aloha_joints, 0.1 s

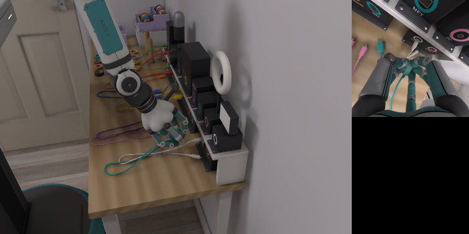R joints 26 59 105 -38 -18 125, 617 -214 81, 53 -4 -85, -32 -93 -16, 15, tips 0 -15 143, 11 -4 141, 8 11 142, -7 17 144, -15 -10 144. Torso joints 820. Base. Camera 470 -896 682, 16 78 -60, 97 -22 -2
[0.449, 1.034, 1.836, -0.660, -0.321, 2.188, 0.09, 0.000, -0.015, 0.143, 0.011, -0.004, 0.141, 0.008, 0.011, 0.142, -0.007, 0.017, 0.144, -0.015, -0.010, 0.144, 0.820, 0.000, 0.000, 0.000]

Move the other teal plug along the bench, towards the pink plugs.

[0.408, 1.077, 1.825, -0.646, -0.356, 2.151, 0.00, 0.000, -0.015, 0.143, 0.011, -0.003, 0.141, 0.007, 0.010, 0.141, -0.007, 0.009, 0.141, -0.011, -0.004, 0.141, 0.820, 0.000, 0.000, 0.000]
